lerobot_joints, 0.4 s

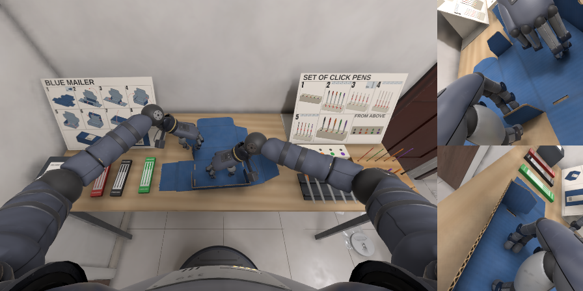R joints 46 29 -76 90 76 -51 -44, 447 -13 17, 5 1 -100, -4 100 0, 49, tips 17 14 124, 24 76 125, 6 80 125, -10 40 66, -22 39 60. L joints 45 30 -54 75 80 -62 -57, 558 111 52, 6 0 -100, -14 99 0, 21, tips 15 -29 124, 24 -64 125, 6 -65 125, -10 -41 66, -22 -39 60. Torso joints 769. Base. Head 0 54. Camera 116 0 671, 59 0 -81, 0 -100 0
{"right_j1.pos": 46.3, "right_j2.pos": 29.4, "right_j3.pos": -75.5, "right_j4.pos": 90.1, "right_j5.pos": 75.7, "right_j6.pos": -50.6, "right_j7.pos": -44.3, "right_grip.pos": 51, "right_thumb_x.pos": 16.9, "right_thumb_y.pos": 14.1, "right_thumb_z.pos": 124.2, "right_index_x.pos": 23.6, "right_index_y.pos": 76.2, "right_index_z.pos": 125.0, "right_middle_x.pos": 6.2, "right_middle_y.pos": 79.8, "right_middle_z.pos": 124.9, "right_ring_x.pos": -9.9, "right_ring_y.pos": 40.3, "right_ring_z.pos": 66.0, "right_little_x.pos": -21.7, "right_little_y.pos": 38.6, "right_little_z.pos": 59.5, "left_j1.pos": 44.8, "left_j2.pos": 29.8, "left_j3.pos": -54.4, "left_j4.pos": 75.2, "left_j5.pos": 79.7, "left_j6.pos": -62.4, "left_j7.pos": -56.9, "left_grip.pos": 21, "left_thumb_x.pos": 14.9, "left_thumb_y.pos": -28.9, "left_thumb_z.pos": 124.3, "left_index_x.pos": 24.1, "left_index_y.pos": -64.4, "left_index_z.pos": 125.2, "left_middle_x.pos": 5.9, "left_middle_y.pos": -64.5, "left_middle_z.pos": 125.0, "left_ring_x.pos": -9.7, "left_ring_y.pos": -40.6, "left_ring_z.pos": 65.6, "left_little_x.pos": -21.7, "left_little_y.pos": -39.5, "left_little_z.pos": 59.9, "t1.pos": 768.7, "forward.pos": 0.0, "left.pos": 0.0, "turn_left.pos": 0.0, "pan.pos": -0.1, "tilt.pos": 54.3}

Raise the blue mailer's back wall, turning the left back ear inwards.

{"right_j1.pos": 45.0, "right_j2.pos": 28.7, "right_j3.pos": -75.9, "right_j4.pos": 86.8, "right_j5.pos": 76.1, "right_j6.pos": -49.1, "right_j7.pos": -47.3, "right_grip.pos": 60, "right_thumb_x.pos": 9.7, "right_thumb_y.pos": 11.0, "right_thumb_z.pos": 125.1, "right_index_x.pos": 22.5, "right_index_y.pos": 89.2, "right_index_z.pos": 126.0, "right_middle_x.pos": 6.2, "right_middle_y.pos": 80.0, "right_middle_z.pos": 125.0, "right_ring_x.pos": -10.0, "right_ring_y.pos": 40.3, "right_ring_z.pos": 65.5, "right_little_x.pos": -21.5, "right_little_y.pos": 38.7, "right_little_z.pos": 59.6, "left_j1.pos": 45.5, "left_j2.pos": 28.9, "left_j3.pos": -54.4, "left_j4.pos": 73.1, "left_j5.pos": 80.3, "left_j6.pos": -62.8, "left_j7.pos": -58.0, "left_grip.pos": 21, "left_thumb_x.pos": 15.0, "left_thumb_y.pos": -28.9, "left_thumb_z.pos": 124.3, "left_index_x.pos": 24.1, "left_index_y.pos": -64.3, "left_index_z.pos": 125.2, "left_middle_x.pos": 5.9, "left_middle_y.pos": -64.5, "left_middle_z.pos": 125.1, "left_ring_x.pos": -9.8, "left_ring_y.pos": -40.6, "left_ring_z.pos": 65.5, "left_little_x.pos": -21.5, "left_little_y.pos": -39.5, "left_little_z.pos": 60.0, "t1.pos": 767.2, "forward.pos": 0.1, "left.pos": 0.0, "turn_left.pos": 0.0, "pan.pos": -0.1, "tilt.pos": 54.3}
